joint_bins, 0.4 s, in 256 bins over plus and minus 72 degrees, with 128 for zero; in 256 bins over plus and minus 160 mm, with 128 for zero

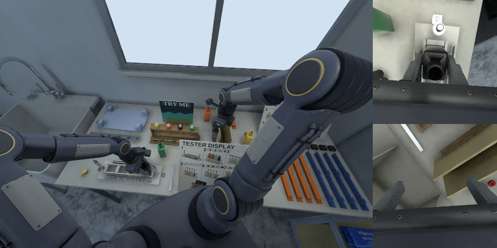R joints 8 11 -16 117 -22 46 -39, 347 -360 213, 0 0 -100, 50 -87 0, 110. L joints 0 50 18 113 -37 32 -72, 372 44 87, -13 -22 -97, -86 50 0, 41. Torso joints 592. Base. Head -25 52. Camera 41 -32 799, 56 -26 -79, -42 -91 0

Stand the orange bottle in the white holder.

129 131 129 124 129 129 124 162 128 126 129 128 129 130 128 116 128 128 128 128 128 128
